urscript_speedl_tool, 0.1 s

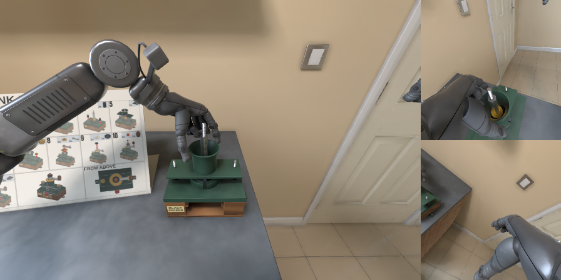R 323 63 185, 0 100 0, 0 0 100, 96, tips 15 -12 123, 21 106 124, 4 106 125, -13 107 122, -28 104 102. L -18 199 299, 30 91 -29, -70 0 -71, 59, tips 15 3 124, 15 -97 125, 6 -44 74, -10 -41 64, -21 -39 59. Base. Head 0 17. Camera 367, 0 52 86, 100 0 0

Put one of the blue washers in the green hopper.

speedl(in_tool([0.000, 0.000, 0.000, 0.00, 0.00, 0.00]), a=5) # right
rq_move(0) # right
set_thumb([0.000, 0.000, 0.000]) # right
set_index([0.000, 0.000, 0.000]) # right
set_middle([0.000, 0.000, 0.000]) # right
set_ring([0.000, 0.000, 0.000]) # right
set_little([0.000, 0.000, 0.000]) # right
speedl(in_tool([0.034, 0.003, -0.070, 0.00, 0.00, 0.00]), a=5) # left
rq_move(99) # left
set_thumb([0.000, 0.000, 0.000]) # left
set_index([0.000, 0.000, 0.000]) # left
set_middle([0.000, 0.000, 0.000]) # left
set_ring([0.000, 0.001, 0.010]) # left
set_little([0.000, 0.000, 0.000]) # left
set_base([0.000, 0.000, 0.00])
set_head([0.00, 0.00])
